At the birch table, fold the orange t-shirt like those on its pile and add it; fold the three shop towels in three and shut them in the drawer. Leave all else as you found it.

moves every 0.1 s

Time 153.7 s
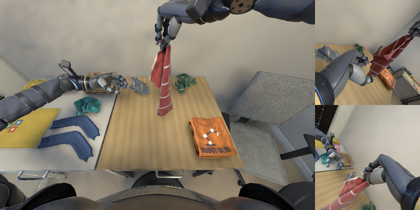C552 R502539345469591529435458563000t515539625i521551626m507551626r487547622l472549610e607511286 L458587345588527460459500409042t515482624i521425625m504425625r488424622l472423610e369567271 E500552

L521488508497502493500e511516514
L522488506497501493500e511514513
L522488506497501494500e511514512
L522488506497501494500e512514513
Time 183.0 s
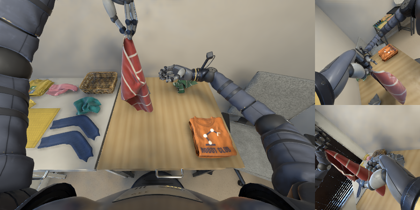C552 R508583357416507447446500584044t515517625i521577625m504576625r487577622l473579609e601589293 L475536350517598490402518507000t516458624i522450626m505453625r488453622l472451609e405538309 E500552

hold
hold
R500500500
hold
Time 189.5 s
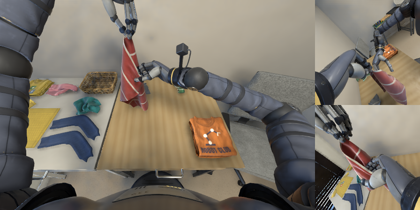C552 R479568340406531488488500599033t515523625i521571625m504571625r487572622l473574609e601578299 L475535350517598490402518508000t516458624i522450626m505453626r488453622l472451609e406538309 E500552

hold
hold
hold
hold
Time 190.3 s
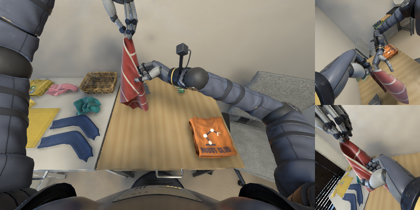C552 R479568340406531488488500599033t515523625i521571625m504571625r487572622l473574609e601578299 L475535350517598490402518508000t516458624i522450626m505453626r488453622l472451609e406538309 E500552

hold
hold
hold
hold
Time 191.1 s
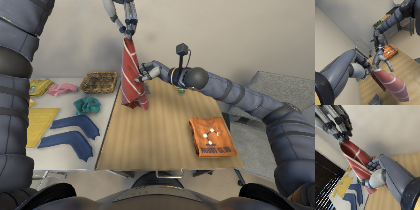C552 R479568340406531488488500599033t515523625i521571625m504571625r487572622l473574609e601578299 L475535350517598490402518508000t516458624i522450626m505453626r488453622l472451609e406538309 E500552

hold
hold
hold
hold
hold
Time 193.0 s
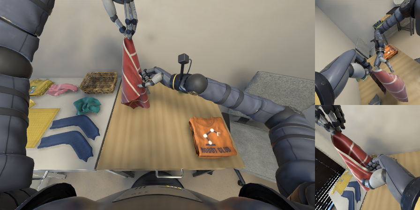C552 R481576340406531485484500599033t515523625i521571625m504571625r487572622l473574609e604580296 L475535350517598490402518508000t516458624i522450626m505453626r488453622l472451609e406538309 E500552

R503509501500498500500
R502506501
R501503500
hold
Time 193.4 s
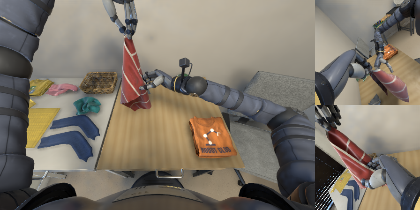C552 R482579340406531483482500598033t515523625i521571625m504571625r487572622l473574609e605580295 L475535350517598490402518508000t516458624i522450626m505453626r488453622l472451609e405538309 E500552

hold
hold
hold
hold
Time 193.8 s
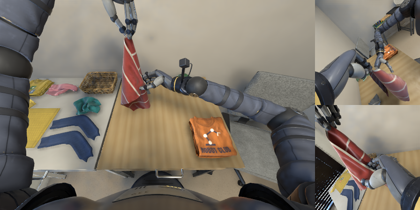C552 R482579340406531483482500598033t515523625i521571625m504571625r487572622l473574609e605581295 L475535350517598490402518508000t516458624i522450626m505453626r488453622l472451609e405538309 E500552

R500500500
hold
hold
hold
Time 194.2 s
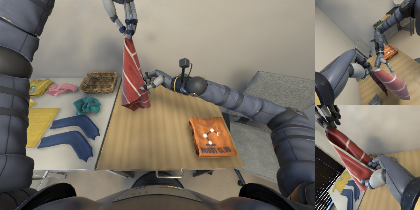C552 R482579340406531483482500598033t515523625i521571625m504571625r487572622l473574609e605581295 L475535350517598490402518508000t516458624i522450626m505453626r488453622l472451609e406538309 E500552

hold
hold
hold
R502502501t500506500i500495500m500495500r500494500l500495500
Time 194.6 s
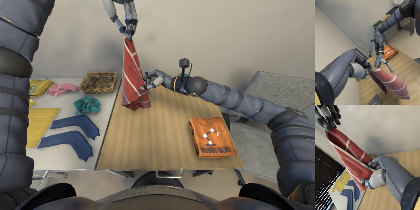C552 R482579340406531483482500598033t515523625i521571625m504571625r487572622l473574609e605581295 L475535350517598490402518508000t516458624i522450626m505453626r488453622l472451609e406538309 E500552

R503503502
R503504502t500506500i500495500m500495500r500494500l500495500
R503503502t500505500i500495500m500495500r500494500l500495500
R502502501t499505500i500495500m500495500r500494500l500495500
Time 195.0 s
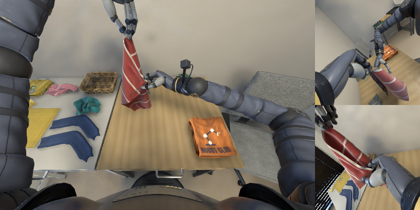C552 R484581341406531483482500598018t516530625i521564625m504564626r487563622l473567609e606580294 L475535350517598490402518508000t516458624i522450626m505453626r488453622l472451609e406538309 E500552

Rt499505500i500495500m500495500r500494500l500495500
Rt500505500i500495500m500494500r500494500l500495500
Rt500506500i500495500m500495500r500494500l500495500
Rt500506500i500495500m500494500r500494500l500495500
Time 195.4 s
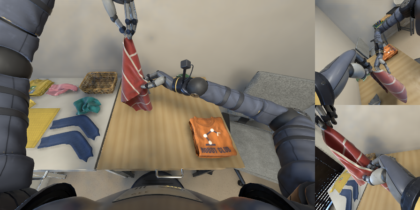C552 R484581341406531483482500598005t515537625i521558626m504557626r487556622l473560609e606580294 L475535350517598490402518508000t516458624i522450626m505453626r488453622l472451609e406538309 E500552

Rt500506500i500494500m500494500r500494500l500495500
Rt500506500i500494500m500494500r500494499l500495500
Rt500507499i500494499m500494499r500494499l500495500
Rt500507499i500493498m500494499l500495500
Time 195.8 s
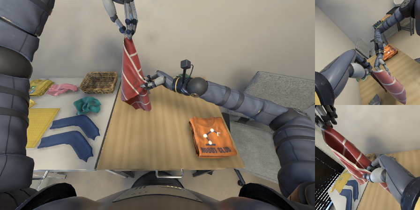C552 R484581341406531483482500598000t515540626i521554626m504551626r487548621l473554609e606580294 L475535350517598490402518508000t516458624i522450626m505453626r488453622l472451609e406538309 E500552

Rt501510496m500497498l500494500
Rt503525489i499486494m501493496
Rt505538481i498479491m501490494
Rt505540478i497478489m501489494
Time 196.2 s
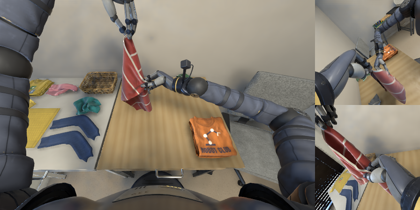C552 R484581341406531483482500598000t514543625i521552626m503551626r487547621l473549609e606580294 L475535350517598490402518508000t516458624i522450626m505453626r488453622l472451609e406538309 E500552

hold
hold
hold
hold
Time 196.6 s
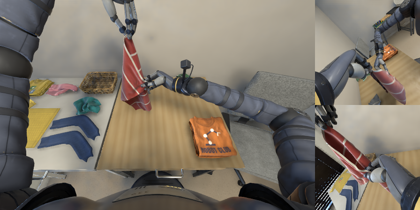C552 R484581341406531483482500598000t514544624i522551626m503551626r487547621l473549609e606580294 L475535350517598490402518508000t516458624i522450626m505453626r488453622l472451609e406538309 E500552

hold
hold
hold
hold
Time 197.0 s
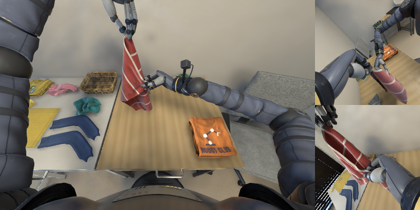C552 R484581341406531483482500598000t514544624i522551626m503551626r487547621l473549609e606580294 L475535350517598490402518508000t516458624i522450626m505453626r488453622l472451609e406538309 E500552

hold
hold
hold
hold
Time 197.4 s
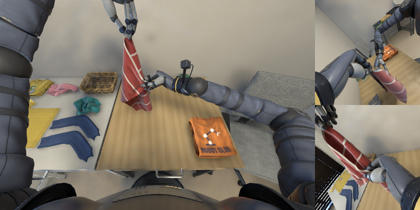C552 R484581341406531483482500598000t514544624i522551626m503551626r487547621l473549609e606580294 L475535350517598490402518508000t516458624i522450626m505453626r488453622l472451609e406538309 E500552

hold
hold
hold
hold
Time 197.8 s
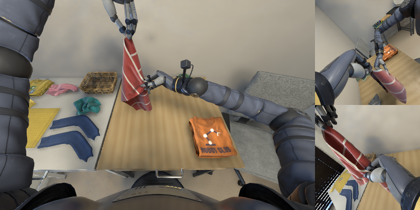C552 R484581341406531483482500598000t514544624i522551626m503551626r487547621l473549609e606580294 L475535350517598490402518508000t516458624i522450626m505453626r488453622l472451609e406538309 E500552

hold
hold
hold
hold
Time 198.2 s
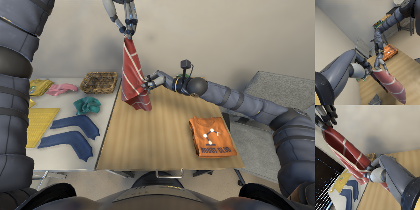C552 R484581341406531483482500598000t514544624i522551626m503551626r487547621l473549609e606580294 L475535350517598490402518508000t516458624i522450626m505453626r488453622l472451609e406538309 E500552

hold
hold
hold
hold
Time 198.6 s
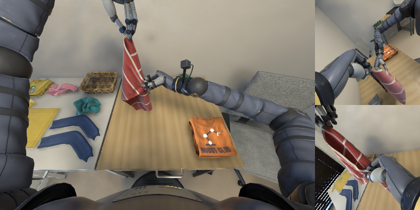C552 R484581341406531483482500598000t514544624i522551626m503551626r487547621l473549609e606580294 L475535350517598490402518508000t516458624i522450626m505453626r488453622l472451609e406538309 E500552

hold
hold
hold
R504498501501499497500 L499500501500497500500
R508496502502499495500 L498501502500493500500
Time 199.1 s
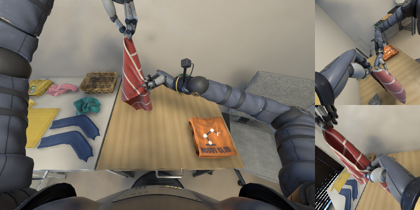C552 R485580342407534483481499598000t514544624i522552626m503551626r487547621l473549609e607578294 L475535350517598490402518504000t516458624i522450626m505453625r488453622l472451609e405538309 E500552

R511494504503500492500 L496502503500489500500
R513492505504500490500e509471502 L495502503499486500500
R514490505504499489500e509467502 L495502504499485500500
R514489506504499489500e507473501 L495502504499486500500
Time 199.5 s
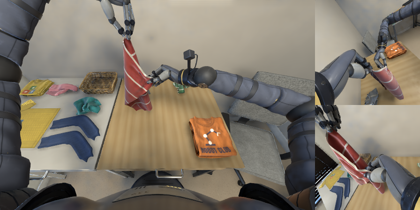C552 R491577344414548484480497598000t514545624i522552626m503551626r487547621l473549609e610567295 L473537352519598493403517483000t516458624i522450626m505453625r488453622l472451609e400539306 E500552

R514489506504499489500 L495502504499486500500
R514489507504499489500 L496502504499485499500
R512488507504499490500 L496503504499485499500
R511488506504499490500 L495503504499485500500
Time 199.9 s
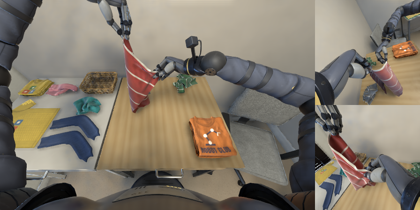C552 R497573347423562487478494597000t514545624i522552626m503551626r487547621l473549609e612558295 L471538354521598495409518462000t515458624i522450626m505453625r488453622l472451609e394540303 E500552

R510487507504499489500 L495503504499485500500
R510487507504499489500 L496503504499485500500
R509487507505500489500 L496503504499485500500e490496491
R508487508505500489500 L496502504500485499500
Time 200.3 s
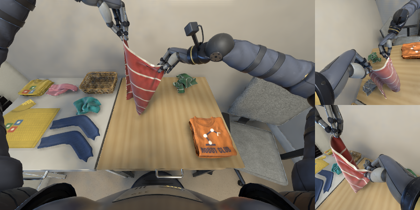C552 R502568350434575491476491597000t514546624i522552626m503551626r487547621l473549609e611550296 L469539356522598499421517441000t515457624i522450626m505453625r488453622l472451609e390539299 E500552

R507486507505500489500 L496503504500485499500
R507485507505501489500 L496503504500485500500
R507484508505501489500t506535480 L496503504500485500500
R507484508505501489500 L496503504500485499500
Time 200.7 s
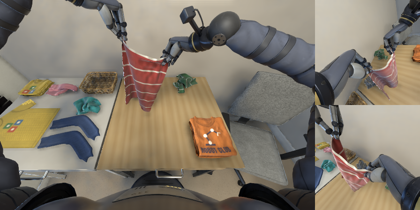C552 R506561354448585497475488596000t514546624i522552626m503551626r487547621l473549609e609543298 L467541358523597504437518425000t515457624i522450626m505453625r488453622l472451609e387538296 E500552

R507483508505501489500 L496504504499486499500
R506483509505501489500e491478503 L496504504499486500500
R505483509504501489500e489479504 L496504504500485500500
R504482509504501489500e488480504 L496504504500485499500
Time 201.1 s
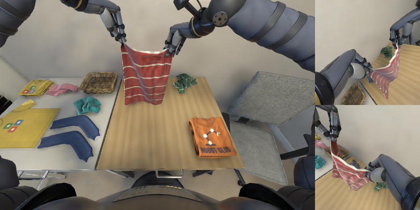C552 R509554358463593504474486596000t514546624i522553626m503551626r487547621l473549609e605535299 L465543361522597508455517412000t515457624i522450626m505453625r488453622l472451609e385537294 E500552

R504481509505501489500e487481504 L497504503500485499500
R504482509505501489500 L497504503500485500500
R503485507504501491500 L497504503500488500500
R501489505503501493500 L499503502499492500500
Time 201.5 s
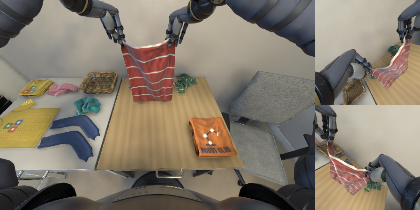C552 R511547362477597511474483595000t514547624i522553626m503551626r487547621l473549609e600528301 L464545362521597512474518405000t515457624i522450626m505453625r488453622l472451609e385536294 E500552

L499501501499496500500
R500499501
hold
L501500500
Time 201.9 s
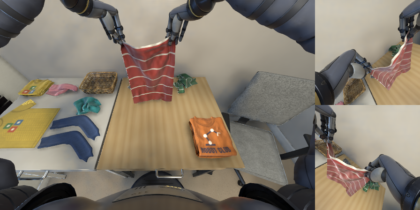C552 R511547363479597511474483595000t514547624i522553626m503551626r487547621l473549609e599526301 L464545362521597512476517405000t515457624i522450626m505453625r488453622l472451609e385536294 E500552

hold
L500500500
hold
hold
